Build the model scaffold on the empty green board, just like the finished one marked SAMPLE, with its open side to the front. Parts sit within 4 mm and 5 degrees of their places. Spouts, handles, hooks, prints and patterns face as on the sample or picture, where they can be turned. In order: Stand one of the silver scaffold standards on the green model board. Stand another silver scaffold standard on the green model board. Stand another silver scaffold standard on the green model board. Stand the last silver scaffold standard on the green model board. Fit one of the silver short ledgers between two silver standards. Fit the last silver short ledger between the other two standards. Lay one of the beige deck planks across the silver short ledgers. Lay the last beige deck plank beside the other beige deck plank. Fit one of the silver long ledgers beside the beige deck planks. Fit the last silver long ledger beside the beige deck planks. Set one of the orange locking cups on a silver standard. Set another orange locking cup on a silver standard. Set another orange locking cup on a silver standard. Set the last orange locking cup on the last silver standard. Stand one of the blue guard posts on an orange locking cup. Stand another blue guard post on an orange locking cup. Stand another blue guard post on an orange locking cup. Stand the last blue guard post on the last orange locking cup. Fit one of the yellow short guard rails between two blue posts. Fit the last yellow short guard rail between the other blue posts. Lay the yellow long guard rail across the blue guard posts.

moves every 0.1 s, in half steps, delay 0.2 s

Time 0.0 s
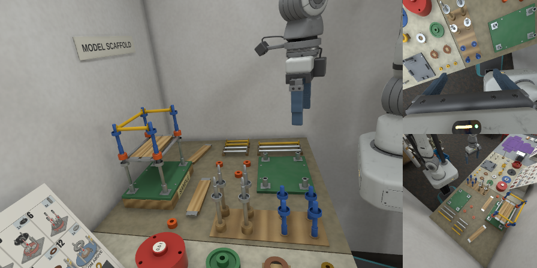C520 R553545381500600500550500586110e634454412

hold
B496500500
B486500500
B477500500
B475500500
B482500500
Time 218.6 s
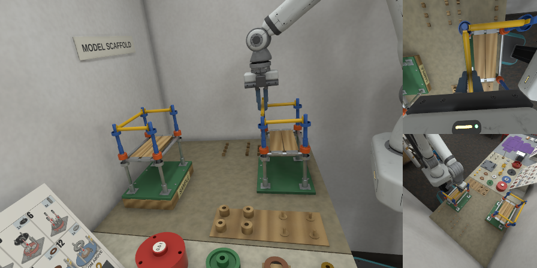C520 R549562457500600500597500475011e623459423

R500516500
hold
hold
hold
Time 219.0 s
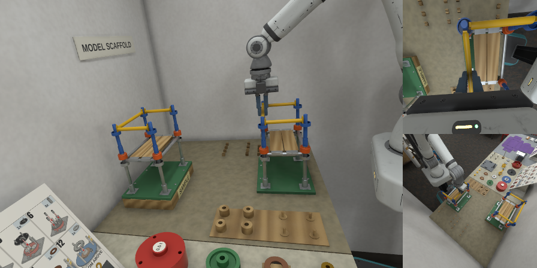C520 R549567457500600500597500475011e620460425

R500500500500500502510
R500500500500500502507
R502500500500500500500
hold
R500498500
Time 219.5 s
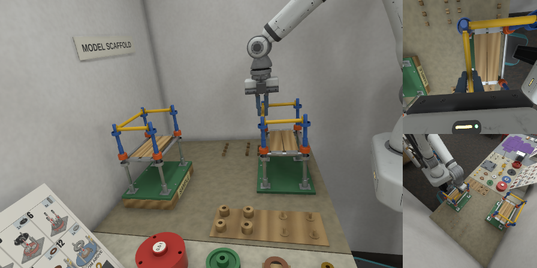C520 R549567457499600500597500475017e621459425

R500490500
R500478500
R500458500
R500442500
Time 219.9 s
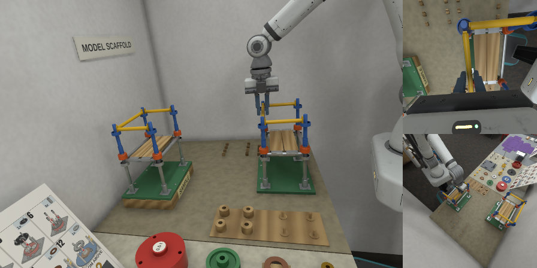C520 R549565457500600500597500475018e621459424

R500436500
R500440500
R500456500
R500470500
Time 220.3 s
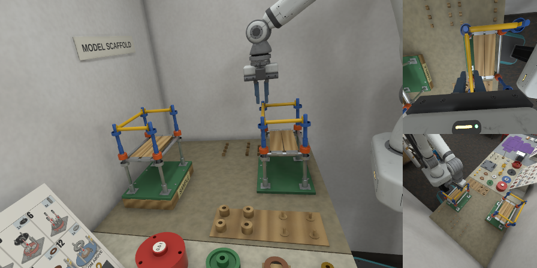C520 R549554457500600500597500475018e625458422

R500484500
R500492500
hold
hold
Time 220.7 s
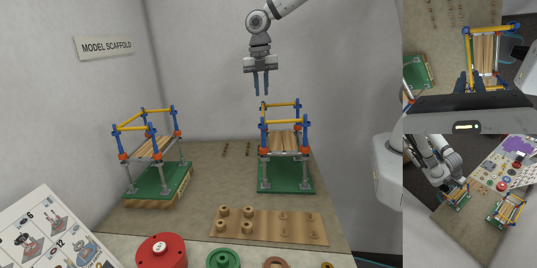C520 R549548457500600500597500475018e628457421

hold
hold
hold
hold
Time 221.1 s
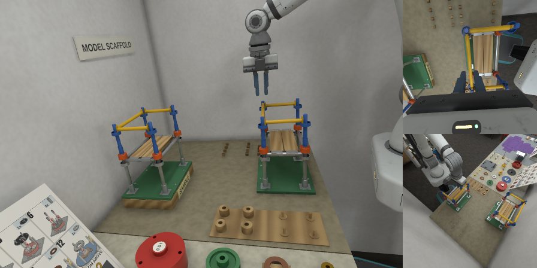C520 R549548457500600500597500475018e628457421

hold
hold
hold
hold
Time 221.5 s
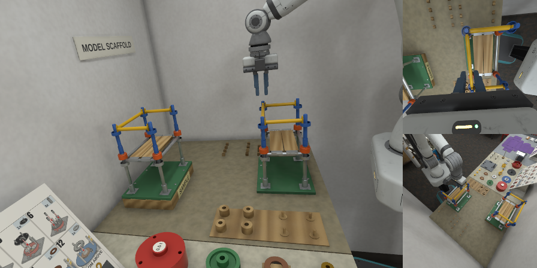C520 R549548457500600500597500475018e628457421

done
